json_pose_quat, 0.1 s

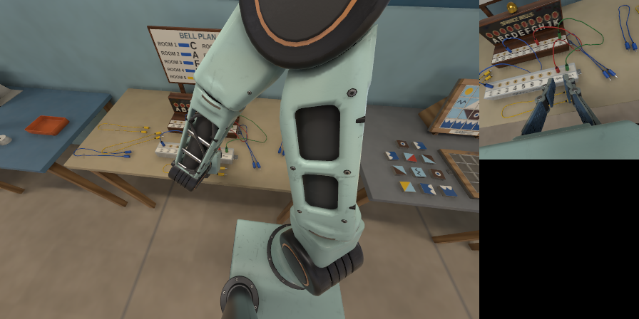R 350 291 155, 71 2 -71, 3 -100 1, 22. Base. Camera -10 144 687, 54 7 -84, 13 -99 0
{"arm": {"position": [0.350, 0.291, 0.155], "rotation": [0.004, -0.924, -0.017, -0.383], "gripper": 0.022}, "base": [0.000, 0.000, 0.000]}

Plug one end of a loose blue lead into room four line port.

{"arm": {"position": [0.349, 0.290, 0.156], "rotation": [0.007, -0.925, -0.016, -0.379], "gripper": 0.025}}
